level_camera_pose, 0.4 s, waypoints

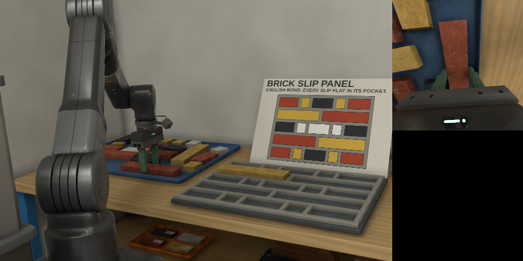R -174 412 1383, 0 100 0, -51 0 -86, 50. Base. Camera 440, -1 22 98, 100 6 0
R456603596500600500449500414050 B500500500

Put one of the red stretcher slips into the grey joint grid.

R459593596500600501449501414040
